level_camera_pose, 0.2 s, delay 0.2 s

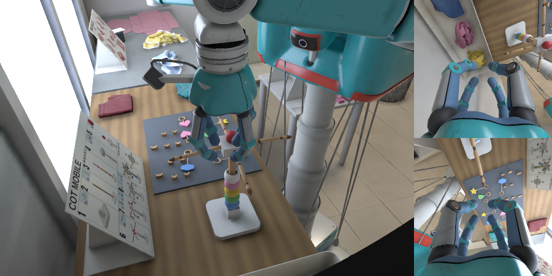R 10 377 743, 0 100 1, -65 -1 76, 30, tips 0 -22 123, 21 0 123, 0 21 123, -21 0 123. L 10 275 328, 0 100 0, -61 0 79, 30, tips 0 22 123, 22 0 123, 0 -22 123, -22 0 123. Base. Camera 771, -4 62 78, 100 6 0
R503594436500600501435499576030t500500500i500500500m500500500r500500500 L502569332500600500439500579030t500500500i500500500m500500500r500500500 B500500500

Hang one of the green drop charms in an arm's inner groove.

R502594436500600501435499576029i501500500 B487509403
